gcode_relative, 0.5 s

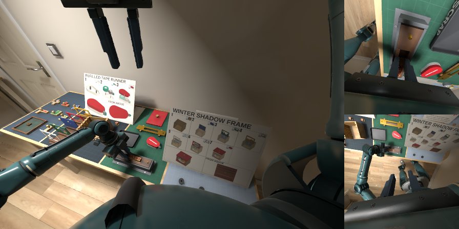R 352 -9 536, 1 0 -100, -21 -98 -1, 34. L 443 106 60, -19 -30 -93, 83 -56 1, 15. Base. Head -17 43. Camera 109 -24 609, 70 -21 -68, -29 -96 0

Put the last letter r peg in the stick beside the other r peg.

T2 G91 G1 X0.2 Y0.2 Z-2.7 A0.1 B0.2 C0.1 S26.0
